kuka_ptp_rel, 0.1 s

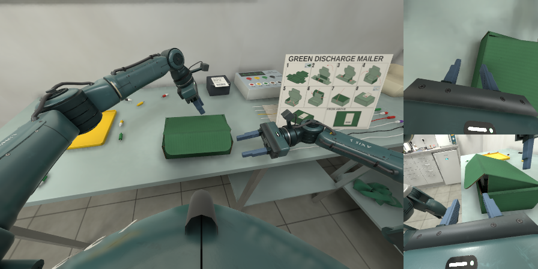R joints 49 63 -67 101 -30 57 -99, 405 -137 81, -8 97 -24, 99 11 10, 54. L joints 84 13 -77 56 96 -77 137, 600 1 98, 5 -44 -90, -99 -10 0, 45. Torso joints 360. Base. Head 0 46. Camera 110 0 439, 70 0 -72, 0 -100 0

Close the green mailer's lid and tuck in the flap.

R: PTP_REL {A1 0.60, A2 0.71, A3 -1.54, A4 1.61, A5 -3.39, A6 -1.24, A7 3.51}
L: PTP_REL {A1 -0.32, A2 -0.03, A3 -0.04, A4 -0.10, A5 -0.16, A6 0.24, A7 -0.17}
